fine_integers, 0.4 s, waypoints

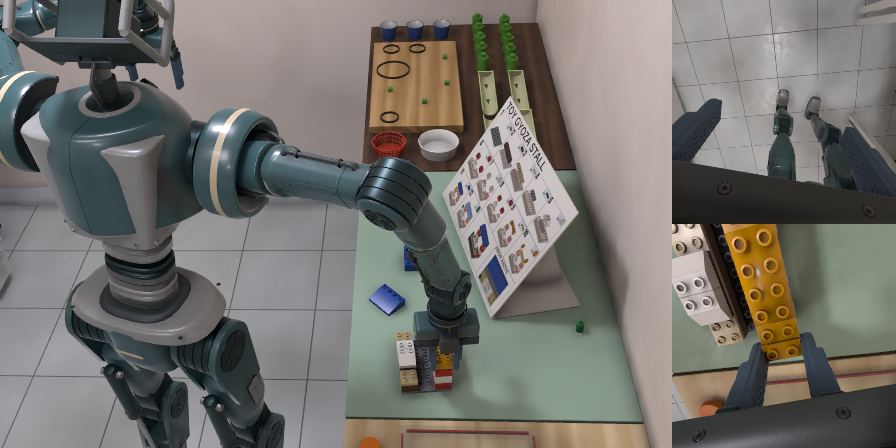R 76 -563 83, 0 1 -100, 41 -91 -1, 31. L 428 213 353, 0 0 -100, 0 -100 0, 110. Base. Camera -856 -801 1257, 69 32 -65, 37 -93 -6
7601,-56274,8315,-30637,-6558,-100,3088,42821,21342,35321,31399,-7,-11,11000,0,0,0

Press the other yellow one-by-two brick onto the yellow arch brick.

7601,-56274,6891,-30628,-6551,-91,0,42857,21326,35325,31402,-7,-13,11000,-7,-23,0
